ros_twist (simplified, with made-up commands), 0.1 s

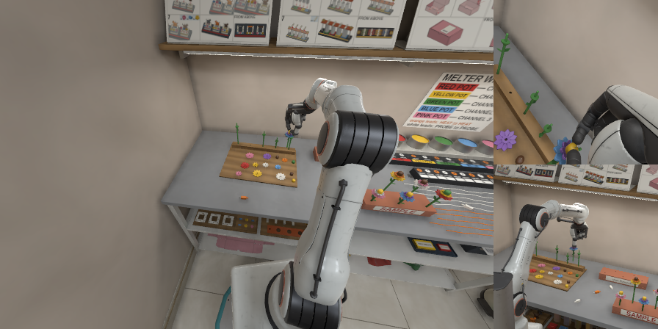R 741 -174 186, -1 0 -100, 100 9 -1, 3, tips 24 48 155, 26 80 158, 9 65 89, -15 62 79, -31 59 72. Base. Camera 23 146 689, 70 -8 -71, -12 -99 0

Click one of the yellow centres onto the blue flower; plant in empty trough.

twist: {linear: {x: -0.051, y: -0.222, z: -0.013}, angular: {x: 0.01, y: -0.02, z: 0.05}}
gripper: {position: 0.000}
thumb: {thumb_x: 0.000, thumb_y: 0.000, thumb_z: 0.000}
index: {index_x: 0.000, index_y: 0.000, index_z: 0.000}
middle: {middle_x: 0.000, middle_y: 0.000, middle_z: 0.000}
ring: {ring_x: 0.000, ring_y: 0.000, ring_z: 0.000}
little: {little_x: 0.000, little_y: 0.000, little_z: 0.000}
cmd_vel: {linear: {x: 0.000, y: 0.000}, angular: {z: 0.00}}
